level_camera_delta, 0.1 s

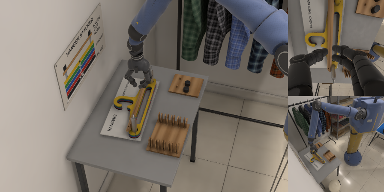R -63 1540 1628, 7 100 -2, 97 -8 -23, 10, tips 0 -35 174, 15 -3 169, -15 -2 169. Base. Camera 2504, -2 71 71, 100 3 0

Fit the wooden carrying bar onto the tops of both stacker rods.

R497498502502500506501t500500500i500500500m500500500 B500500500
